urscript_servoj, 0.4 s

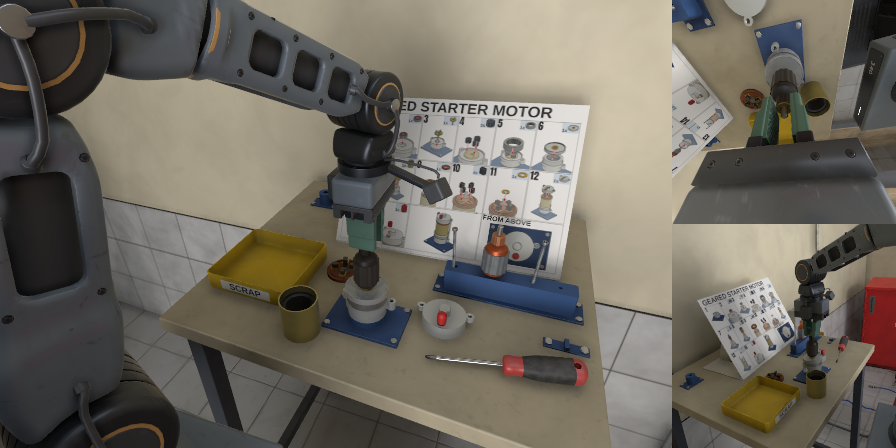R joints 23 3 113 0 64 -109, 401 -148 160, -1 0 -100, -100 8 1, 18. Torso joints 408. Base. Camera -63 -289 471, 80 32 -51, 34 -94 -6
servoj([0.4089, 0.0589, 1.9640, -0.0032, 1.1250, -1.8989])
rq_move(207)
set_torso([0.408])
set_base([0.000, 0.000, 0.0000])

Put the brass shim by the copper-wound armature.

servoj([0.4122, 0.0446, 1.9295, -0.0031, 1.1737, -1.9024])
rq_move(216)
set_base([0.000, 0.000, -0.0002])
